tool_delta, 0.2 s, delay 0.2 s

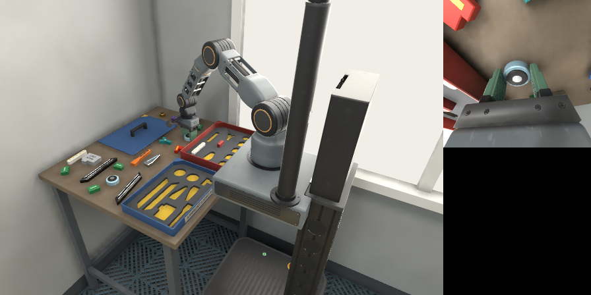R -147 764 1271, 0 100 0, -73 0 68, 46. Base. Camera 1606, 1 55 84, 100 -1 0

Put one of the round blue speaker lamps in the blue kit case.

R500500491500500500490 B500500500
